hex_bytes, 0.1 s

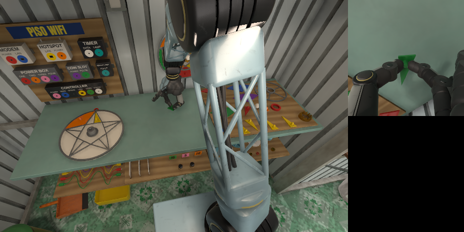R -10 616 628, -1 100 0, -79 -1 61, 6, tips 0 -16 175, 30 106 172, 0 13 177, -30 106 172. Base. Camera 724, 0 75 66, 100 0 0

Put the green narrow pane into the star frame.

8F18D480D7FC81387BFFF800800800800800800800800800800800800800800800
